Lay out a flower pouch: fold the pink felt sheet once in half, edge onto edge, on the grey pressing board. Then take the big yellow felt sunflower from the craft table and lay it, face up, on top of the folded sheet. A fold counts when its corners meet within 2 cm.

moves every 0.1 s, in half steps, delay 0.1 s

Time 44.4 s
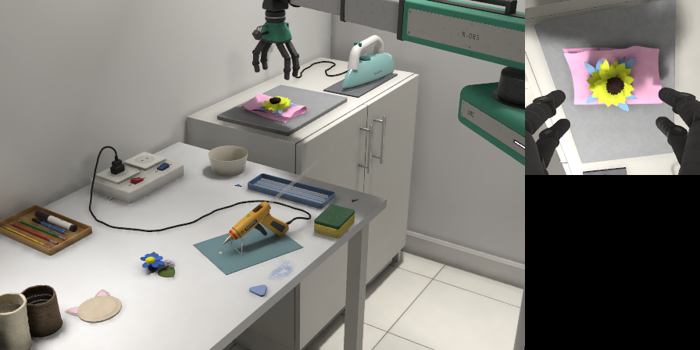C526 R508657762500600500426500567101t518441647i518558646m482559647r482441647e524596742

hold
hold
hold
hold
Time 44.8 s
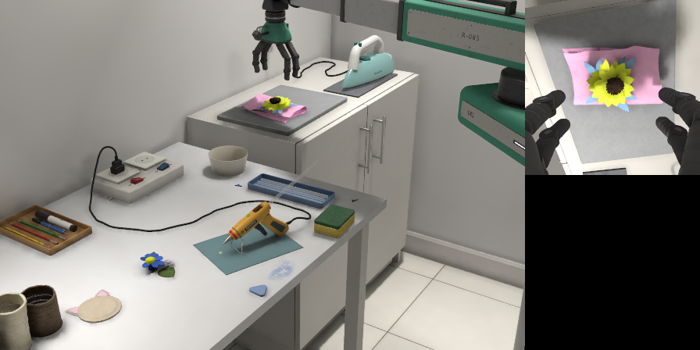C526 R508657762500600500426500567101t518441647i518558646m482559647r482441647e524596742

hold
hold
hold
hold
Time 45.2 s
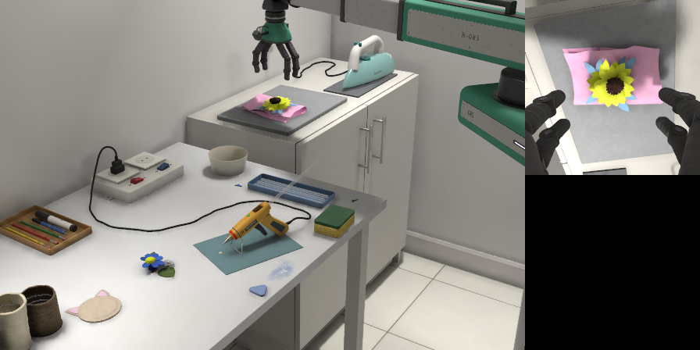C526 R508657762500600500426500567101t518441647i518558646m482559647r482441647e524596742

done
